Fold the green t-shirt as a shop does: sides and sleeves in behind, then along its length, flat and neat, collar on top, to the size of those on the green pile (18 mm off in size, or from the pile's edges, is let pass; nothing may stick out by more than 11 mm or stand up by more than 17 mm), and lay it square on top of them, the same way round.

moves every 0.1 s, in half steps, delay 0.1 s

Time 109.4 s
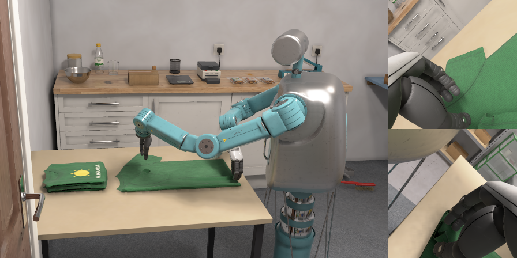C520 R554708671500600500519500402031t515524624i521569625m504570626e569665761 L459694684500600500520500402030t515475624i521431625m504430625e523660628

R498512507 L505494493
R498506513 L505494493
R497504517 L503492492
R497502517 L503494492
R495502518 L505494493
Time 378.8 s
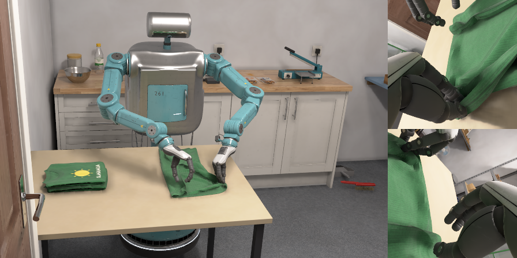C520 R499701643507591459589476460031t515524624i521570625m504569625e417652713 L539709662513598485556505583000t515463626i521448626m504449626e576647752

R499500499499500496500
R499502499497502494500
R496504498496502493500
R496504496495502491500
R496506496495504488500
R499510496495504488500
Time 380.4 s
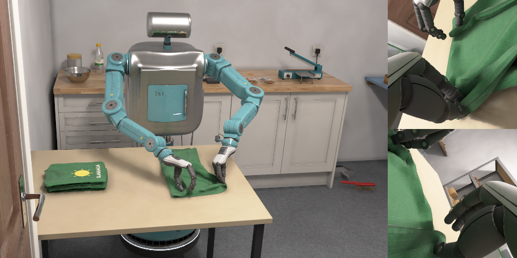C520 R505708638521585451580457459031t515524624i521570625m504569625e424659717 L539709662513598485556505583000t515463626i521448626m504449626e576647752

R519502494
R516502496
R510500496
R504500499
hold
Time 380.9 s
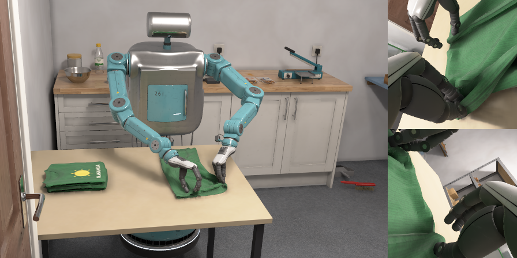C520 R509708637521585451580457459031t515524624i521570625m504569625e429656717 L539709662513598485556505583000t515463626i521448626m504449626e576647752

hold
hold
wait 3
R499480501
R494460503
R483456502503506500500
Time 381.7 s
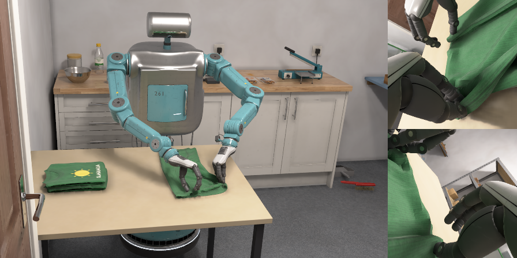C520 R508704637521585451580457459031t515524624i521570625m504569625e426657717 L539709662513598485556505583000t515463626i521448626m504449626e576647752

R470468503508512500500
R455476504511516500500
R443482503513518502500e446506498
R436486505514520501500
R436488505516520499500
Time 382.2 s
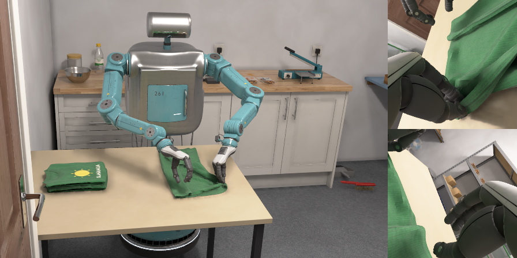C520 R496698639514589457574462444031t515524624i521570625m504569625e414659717 L539709662513598485556505583000t515463626i521448626m504449626e577647752

R437490506516520496500
R440490506516518496500
R446494506514518498500
R452496507513516496500
R460498507511514498500
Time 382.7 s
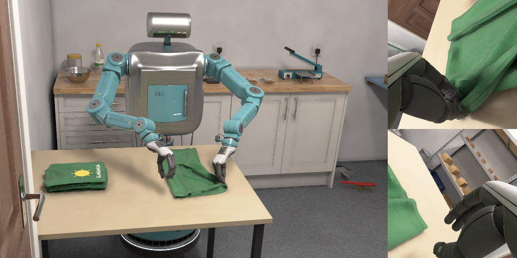C520 R481696641511594467562468428031t515524624i521570625m504569625e403660718 L539709662513598485556505583000t515463626i521448626m504449626e577647752

R469498504509510498500
R481500504504506499500
R493500501
hold
hold
L510494502
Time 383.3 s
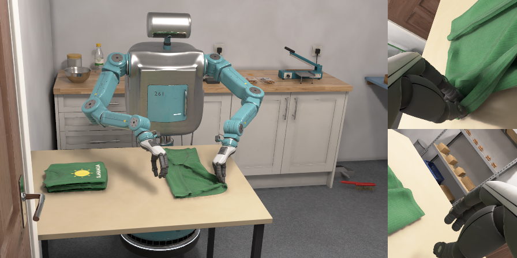C520 R476696642510595470558470424031t515524624i521570625m504569625e400660719 L539709662513598485556505583000t515463626i521448626m504449626e577647752

L518490502
L527486502
L525484501
L520480501500502500500
L511476498500502497500
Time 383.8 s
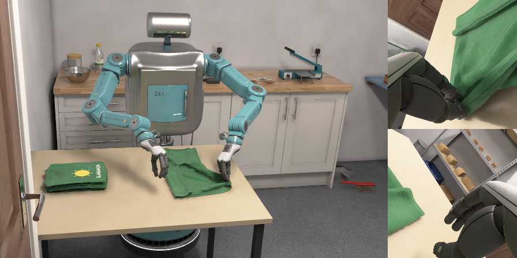C520 R477696642510595470558470424031t515524624i521570625m504569625e400660719 L544705662513598484557505582000t515463626i521448626m504449626e580645754

L506474497499504496500
L503472494497506497500
L499470493497506497500
L498472491496506496500e500480494
L492476491496506496500
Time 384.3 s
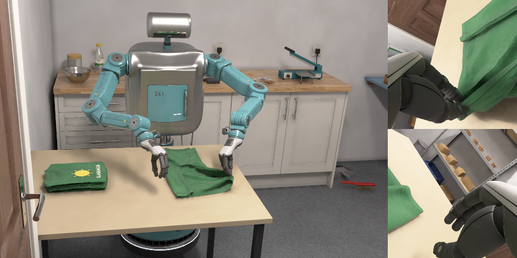C520 R477696642510595470558470424031t515524624i521570625m504569625e400660719 L545698661516597482560505580000t515463626i521448626m504449626e580642753

L489478488497506497500
L483484488499506496500
L482484487499504496500
L479488486497504497500
L479490486497504497500
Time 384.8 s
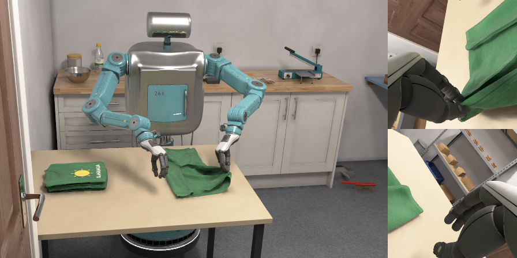C520 R477696642510595470558470424031t515524624i521570625m504569625e400660719 L541694657518596479564505577000t515463626i521448626m504449626e578639750

L481492488497504497500
L483494491497504497500
L490498495
hold
hold
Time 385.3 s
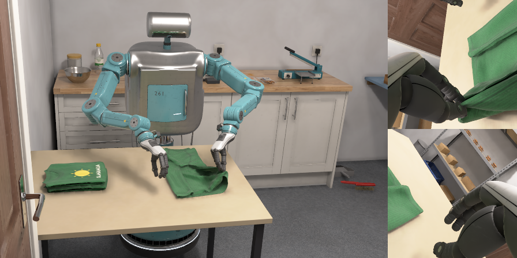C520 R477696642510595470558470424031t515524624i521570625m504569625e400660719 L537692655519595477566505575000t515463626i521448626m504449626e575639748

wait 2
L492500494
L482500489497500500500
L475500485496502498500
L474500486494502497500
L471500486494502497500
L468500483493502498500
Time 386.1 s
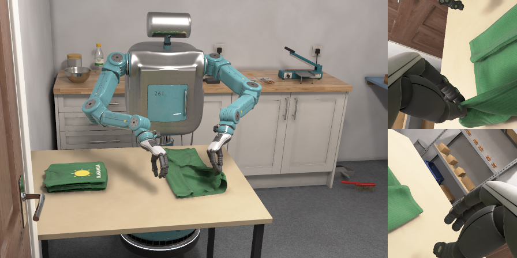C520 R477696642510595470558470424031t515524624i521570625m504569625e400660719 L532692652520594474567507574000t515463626i521448626m504449626e571640745

L467504482492504497500
L467508485492504497500
L468516486492504497500
L467522485492504497500
L468528486490504495500
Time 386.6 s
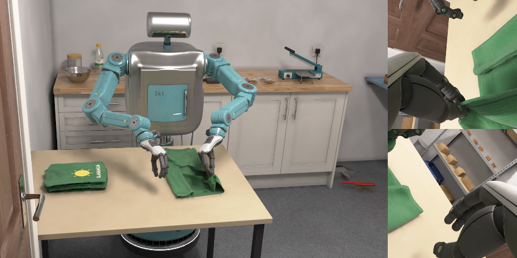C520 R477696642510595470558470424031t515524624i521570625m504569625e400660719 L524695648521592467569510571000t515463626i521448626m504449626e564642742

L469530487490504495500
L475532491492502497500
L479530492493500498500
L483530494493500498500
L487528495493500498500
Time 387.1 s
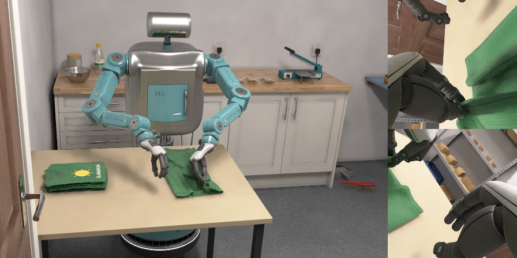C520 R477696642510595470558470424031t515524624i521570625m504569625e400660719 L517702645523589460571513569000t515463626i521448626m504449626e558648742

L489526497494500500500
L490522498496500498500
L494514500
L497506500
hold
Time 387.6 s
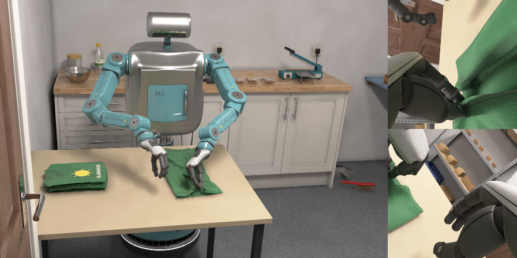C520 R477696642510595470558470424031t515524624i521570625m504569625e400660719 L515708644524587456571515569000t515463626i521448626m504449626e555651742

hold
L506502500
L511506500e508496500
L514508503e511496500
L513506502
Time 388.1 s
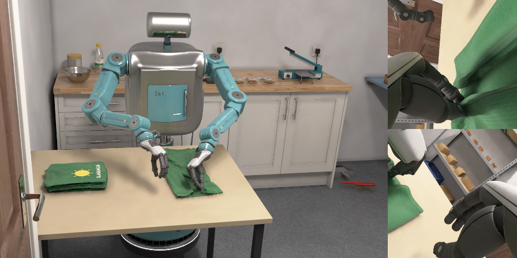C520 R477696642510595470558470424031t515524624i521570625m504569625e400660719 L517709645524587456571515569000t515463626i521448626m504449626e557650742

L507504502
L504502502
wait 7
Lt501485495i500509497m500504498
Lt501495498i500499500m500496499
Lt501507499i500487500m500486499
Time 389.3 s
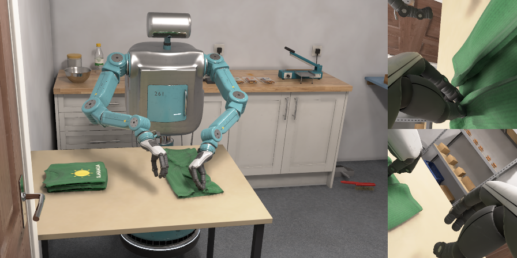C520 R477696642510595470558470424031t515524624i521570625m504569625e400660719 L518709645524587456571515569000t515463626i521449626m504449626e557650742

Lt500512499i500481501
Lt500514499i500483499m500486500
Lt500509500i500491499m500492500
Lt500504500i500498499m500496500
Lt500502500
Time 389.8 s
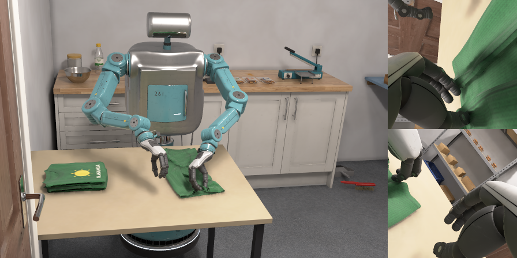C520 R477696642510595470558470424031t515524624i521570625m504569625e400660719 L518709645524587456571515569030t515475624i521430626m504431625e557650742

hold
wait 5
L500496500500498503500
L500486500498498504500
L503480500498498507500
L503474500498498510500t500499500
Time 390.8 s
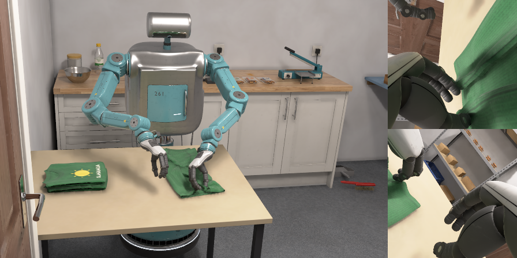C520 R477696642510595470558470424031t515524624i521570625m504569625e400660719 L518707645523587456570517569031t515476624i521431626m504431625e559650743

L504474502497496514500
L508476503497496517500
L514480506498496518500
L518482508498496518500
L518488511497496517500
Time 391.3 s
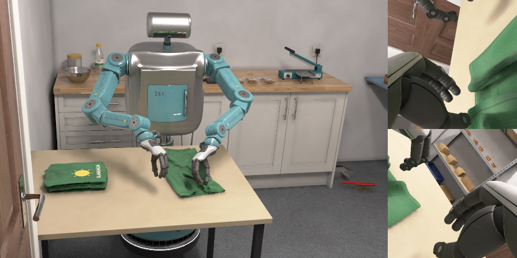C520 R477696642510595470558470424031t515524624i521570625m504569625e400660719 L519701646512588455565527571030t515475624i521431626m504431625e565650746

L518492511497496514500
L514494506497498508500
L508498503498500504500
L501500501
hold
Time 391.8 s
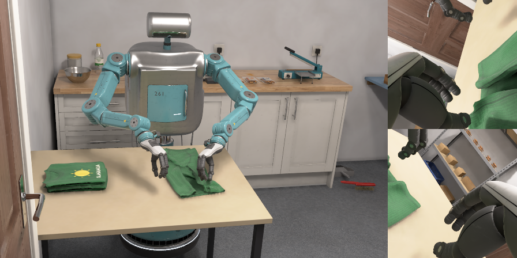C520 R477696642510595470558470424031t515524624i521570625m504569625e400660719 L523699647505588453561534572030t515475624i521431626m504431625e569651749

hold
L501500499499500501500
L504502499497500503500
L507504499496498504500
L506506497494500505500
L503508497494500505500
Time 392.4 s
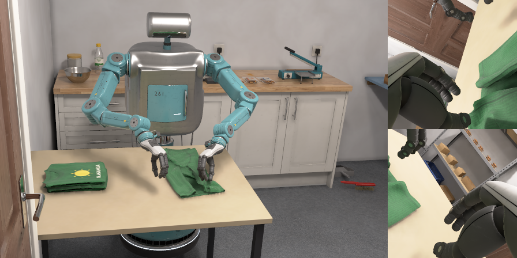C520 R477696642510595470558470424031t515524624i521570625m504569625e400660719 L523700647504587451560537571030t515475624i521431626m504431625e570653750

L504510496494500505500
L502512496493500504500
L500514494494500503500
L498520491497500503500
L493522490
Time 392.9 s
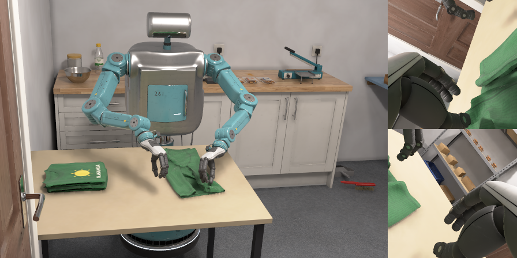C520 R477696642510595470558470424031t515524624i521570625m504569625e400660719 L524703646500585447558543569030t515475624i521431626m504431625e568656750

L491520487
L489518485
L488512484
L488508484
L487504482
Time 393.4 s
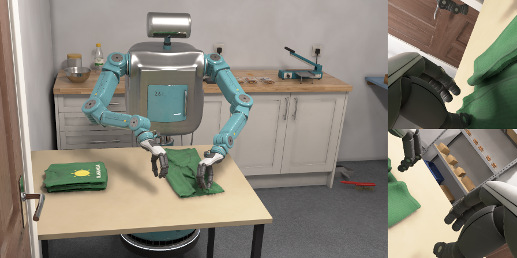C520 R477696642510595470558470424031t515524624i521570625m504569625e400660719 L521707642499585447558544569030t515475624i521431626m504431625e562655746

L485502484
L486502485
L488500487
L491500487
L492500488
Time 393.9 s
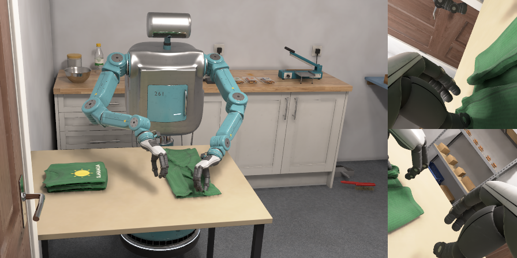C520 R477696642510595470558470424031t515524624i521570625m504569625e400660719 L517708638499585447558544569030t515475624i521431626m504431625e556651742

Lt500501500
hold
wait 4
L500502500
Lt501500501
hold
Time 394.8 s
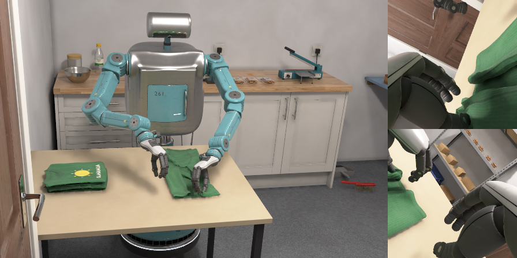C520 R477696642510595470558470424031t515524624i521570625m504569625e400660719 L517708637500585447558544569030t515476625i521431626m504431625e554650741

hold
hold
L501482501
L503464503
L507460505504494502500t500500499
L512468508507486505500
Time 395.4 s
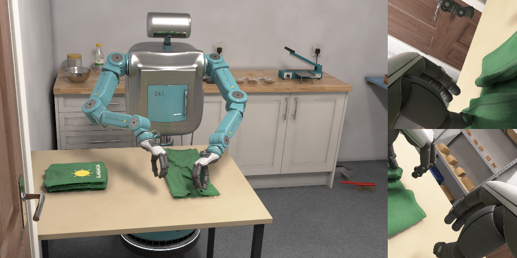C520 R477696642510595470558470424031t515524624i521570625m504569625e400660719 L517703638500585448557543570030t516476625i521431626m504431625e558651743

L524476511511480506500
L535480514512476508500
L539482516512474508500
L542486516512472508500
L539488513514472509500
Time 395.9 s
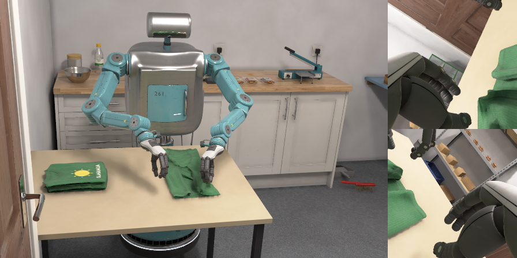C520 R477696642510595470558470424031t515524624i521570625m504569625e400660719 L526697642505590458538538584030t516476624i521431626m504431625e564655747

L536492513512472510500
L531492510510472510500
L529494508510476510500
L525496507510480507500
L521498505508484506500
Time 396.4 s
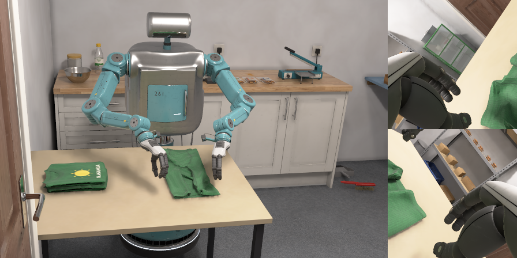C520 R477696642510595470558470424031t515524624i521570625m504569625e400660719 L534696645505595468515531594030t516476624i521431626m504431625e566656749

L511498503503490503500
L504500502501496501500
hold
hold
hold
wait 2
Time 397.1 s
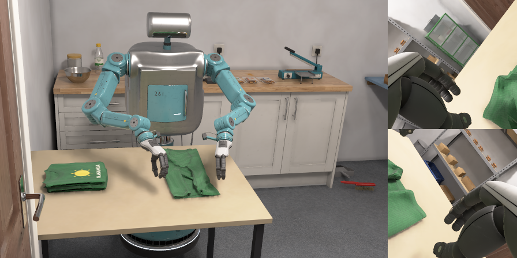C520 R477696642510595470558470424031t515524624i521570625m504569625e400660719 L536696645505595470510529595030t516476624i521431626m504431625e566656749

R500498500 L499498499
Re496504493 Le507506496
Re492512488 L500498500e512516495
R500500500e492520486 Le516524494
Re492524486 Le517524492
Re492528483 Le519528491
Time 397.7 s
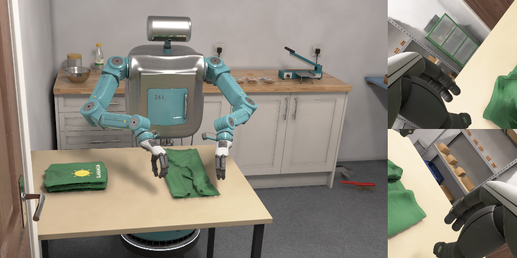C520 R477696642510595470558470424031t515524624i521570625m504569625e398664716 L536696645505595470510530595030t516476624i521431626m504431625e569660748

Re494530481 Le517530489
R499500499e494528481 Le516528488
Re495526483 L500500500e515526489
R500500500e498522486 Le512522489
Re498518489 L500502500e509518492
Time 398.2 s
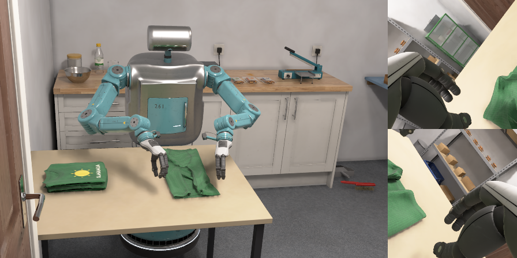C520 R477696642510595470558470424031t515524624i521570625m504569625e397671712 L536696645505595470510529595030t516476624i521431626m504431625e573667745

Le506512495
hold
hold
hold
hold
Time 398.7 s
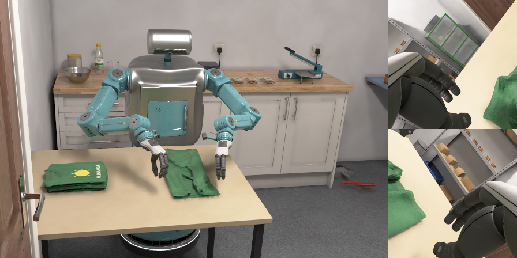C520 R476695642510595470558470424031t515524624i521570625m504569625e396673711 L536695645505595470510530595030t516476624i521431626m504431625e574668744

hold
hold
R510502493504502502500t500498500i500502500m500502500 L496504496503500500500t500502500i500498500m500498500
R520502487507502502500 L493504493507500502500
R530502480510502502500 L490506490508498503500
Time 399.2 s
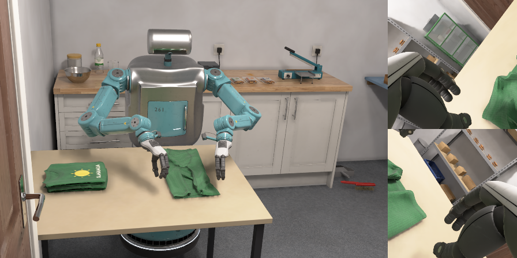C520 R478696641509596472557472423033t515523624i521571625m504571625e399672710 L535696644504596472510527596033t515477624i521429626m504429625e572668743

R533504480511502500500 L490508490511498503500
R539506480513504502500 L489512488513498502500
R540510479513504502500 L488512490513500502500
R542510480513504502500 L488514492511500503500
R539512483513504502500 L489514494513500505500
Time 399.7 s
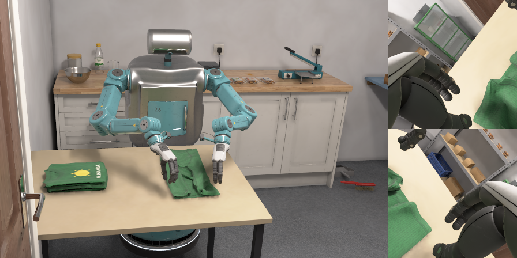C520 R488698636507598483555482419034t515522624i521572625m504571625e414668706 L532699642502598482508518598034t515478624i521429626m504429625e567666739

R537516487511504503500 L489516497513500505500
R533520489511502503500 L492516497511500503500
R527522491510502502500 L494514497508500503500
R521518494507502502500 L494510497507500502500
R513512499 L496506498
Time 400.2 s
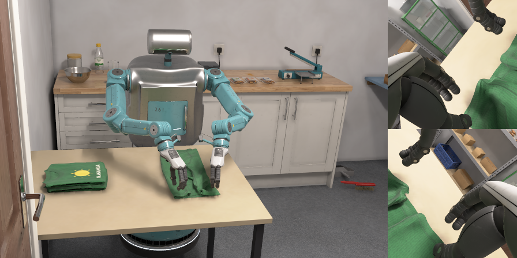C520 R496703633505600493554492416034t515522624i521572625m504571625e427664706 L530703642499600492508509599034t515478624i521429626m504429625e562665736

hold
hold
R499500499
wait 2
R500502500501500501500 L501504499503500500500
R501506499504500502500 L500506497
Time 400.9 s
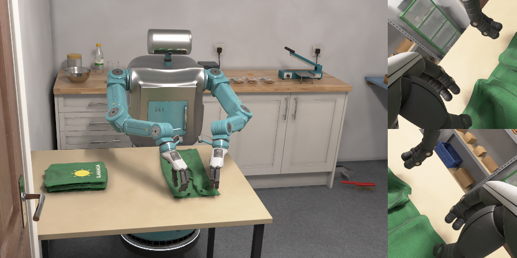C520 R496703633504600493554492416034t515522624i521572625m504571625e428664706 L530703642499600492508508599034t515478624i521429626m504429625e561664736

R501510499506500503500 L497508497506500500500
R501512499507500505500 L497512497507500499500
R501514499507500505500 L497516497510500499500
R500518497507500505500 L499520496510500499500
R501520499507500505500 L499520496507500499500
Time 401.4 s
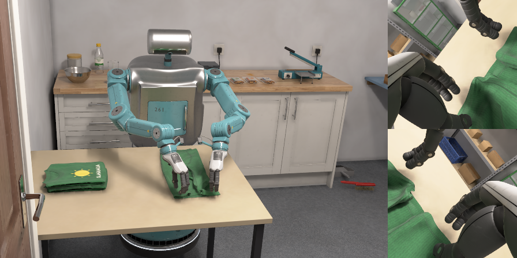C520 R496706633501600499554498416034t515522624i521572625m504571625e433661706 L529707641500600499508501600034t515478624i521429626m504429625e557663733

R500520500 L500520497504500499500
R500520500501500501500 L500518500503500500500
R499518499 L500518500
R501512499
L500504500
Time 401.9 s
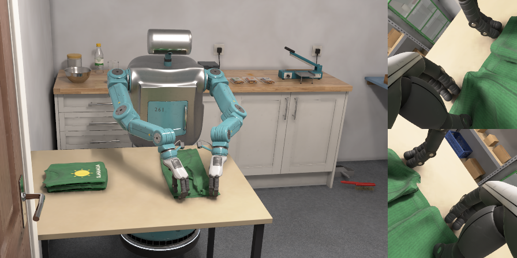C520 R496711633499600501554502416035t515522624i521572625m504571625e437661707 L529711641500600502508498600034t515478624i521429626m504429625e554664733

hold
hold
R499502501t500505500i500496500m500495500 Lt500495500i500506500m500505500
R498502504 L500500503
R497502503i500496500m500495500 L500500506i500506500m500505500
R497502503t500504500i500495500m500495500 Lt500496500i500506500m500505500
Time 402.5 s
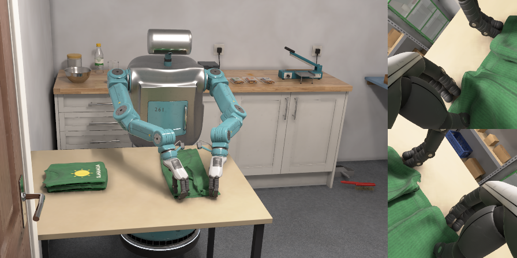C520 R496711633499600501554502416028t515525624i521568625m504567625e436662707 L529711641500600502508498600025t515474624i521434626m504433625e555664733

R497502503m500495500 L501502504i500506500m500505500
R497502503t500504500i500495500m500495500 L501502504t500497500i500506500m500505500
R497502503t500504500i500495500m500495500 L501500504t499496500i500506500m500505500
R498502504t500504500i500495500m500495500 L501500504i500506500m500505500
R498502504t500504500i500495500m500495500 Lt500496500i500507499m500505500
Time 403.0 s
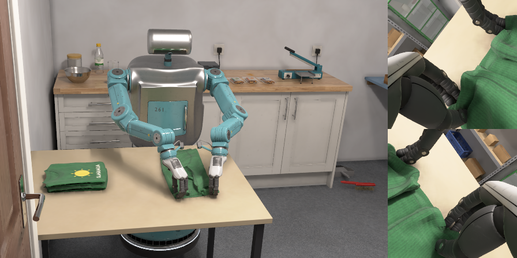C520 R496711634499600501554501416016t515529624i521561625m504559625e434663707 L529711642500600502508498600013t515469624i521442626m504440625e556665734

R497502503t500504500i500495500m500495500 L500502503t500496500i500507499m500505500
Rt500505500i500495500m500495500 Lt500496500i500506499m500505500
Rt500505500i500494500m500495500 L501500501t500495500i500505499m500506500
Rt500505500i500494500m500494500 Lt500495500i500505499m500506500
Rt500506500i500493499m500494500 Lt500494500m500506500
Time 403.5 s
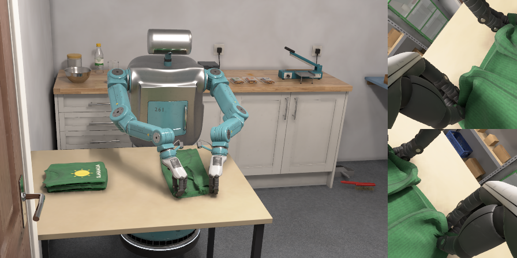C520 R495711635499600501554501416005t515534625i521554626m504552626e433664707 L529711643500600502508498600001t515465625i522449625m504448626e557665734

Rt500507499i500493498m500495499 Lt500493499
Rt500504499i500496499m500498499 Lt501491498i499505498m501504498
Rt501514495i499491496m501495497 Lt502481493i498512495m501508496
Rt502524491i498485494m501492496 Lt503472488i497518491m501511494
Rt503530487i497481491m501490494 Lt503470487i497520491m501511494
hold
